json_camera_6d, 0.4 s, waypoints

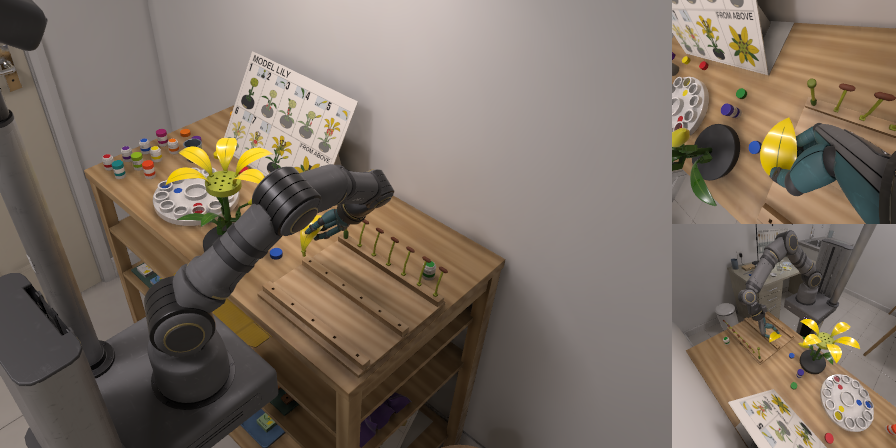R -58 18 1385, -89 39 23, 34 26 90, 0, tips 14 35 102, 18 47 104, 4 47 101. Base. Camera 1022, 0 -77 -64
{"arm": {"position": [-0.058, 0.018, 1.385], "rotation": [-0.289, -0.884, 0.367, 0.342, 0.262, 0.902], "gripper": 0.000, "thumb": [0.014, 0.035, 0.102], "index": [0.018, 0.047, 0.104], "middle": [0.004, 0.047, 0.101]}, "base": [0.000, 0.000, 0.000]}

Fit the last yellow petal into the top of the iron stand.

{"arm": {"position": [-0.097, 0.031, 1.328], "rotation": [-0.737, -0.669, 0.100, 0.117, 0.019, 0.993], "gripper": 0.000, "thumb": [0.015, 0.046, 0.098], "index": [0.017, 0.040, 0.101], "middle": [0.004, 0.041, 0.098]}, "base": [0.000, 0.000, 0.000]}
